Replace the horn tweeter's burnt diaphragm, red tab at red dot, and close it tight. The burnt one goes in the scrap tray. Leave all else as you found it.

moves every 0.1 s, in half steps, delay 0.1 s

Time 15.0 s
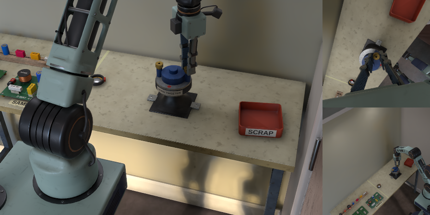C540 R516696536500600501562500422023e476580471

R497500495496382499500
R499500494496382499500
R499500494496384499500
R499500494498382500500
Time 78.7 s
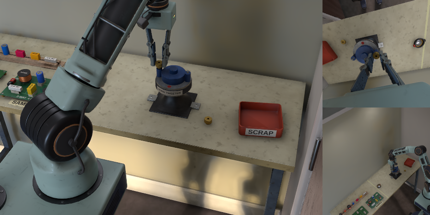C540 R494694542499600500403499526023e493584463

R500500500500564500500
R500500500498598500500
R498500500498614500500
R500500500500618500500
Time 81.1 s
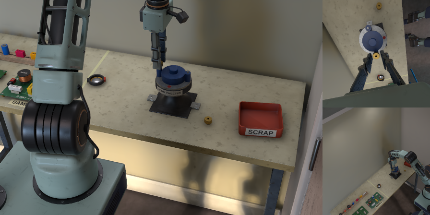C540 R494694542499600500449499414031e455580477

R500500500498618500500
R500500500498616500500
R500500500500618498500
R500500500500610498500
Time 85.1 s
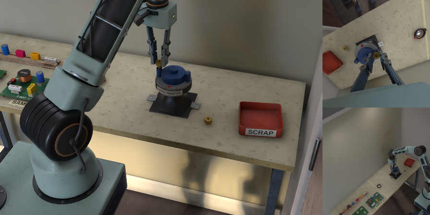C540 R494693542500600500404500529023e493584463

R498500500500498500500
R498500500
R500498500
R500488500
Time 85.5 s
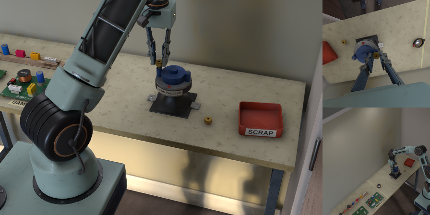C540 R494693542499600500403499525023e493584463

R496476499500504500500
R481474495500532500500
R465482490500564500500
R454492487498582500500
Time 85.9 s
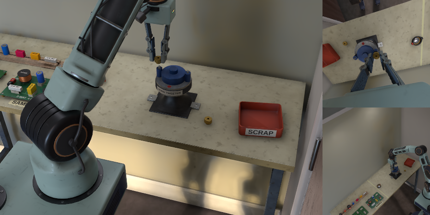C540 R491689541499600500409499542023e488580462

R446500483498590500500
R446510483498594500500
R450518486500592500500
R457532489500592500500
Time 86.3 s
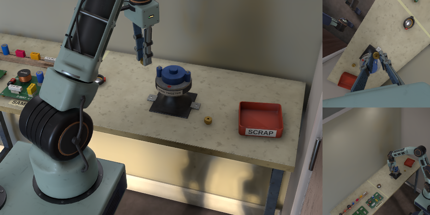C540 R481689538499600499448500585023e480576462

R465542490500594500500
R473550492500594500500
R479552493500592500500
R485554496498592500500
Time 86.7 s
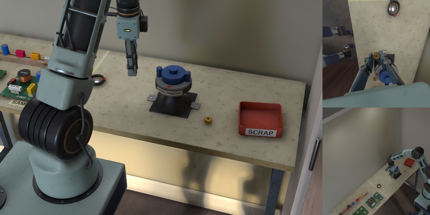C540 R473699535499600499524501597023e471576467

R488556498498592500500
R492558499500594498500
R494556497500592498500
R496554497500590498500
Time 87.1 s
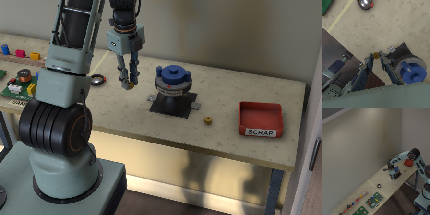C540 R470712535499600499581501559023e466580474

R498550500500578500500
R498546500500554500500
R500544500500528500500
R500532500
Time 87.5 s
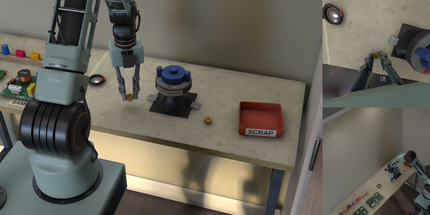C540 R470722535499600499599501515023e463584480

R500522500
R500514500
R500510500
hold
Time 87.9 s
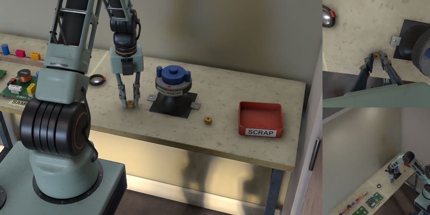C540 R470727535499600499599501511023e463587483

R500504498500502500500
hold
R500504500500500500500
R500500500
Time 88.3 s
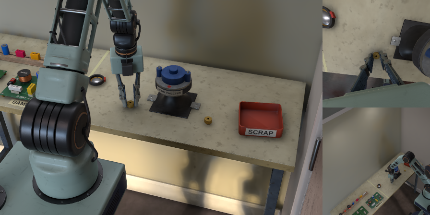C540 R470727535499600499599501510023e463587483

hold
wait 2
R500500500500500500513
hold
hold
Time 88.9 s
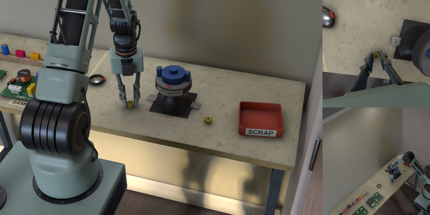C540 R470727535499600499599501510028e463587483

hold
hold
hold
R500480500500500500509
R500456498
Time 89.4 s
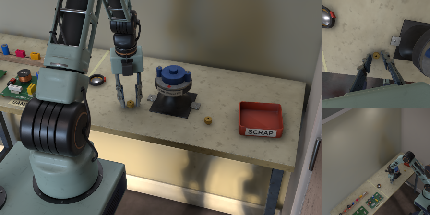C540 R470727535499600499599501511036e463586482

R502430500507510497500
R504416501515520494500
R508404501519524493500
R518398503519526493500
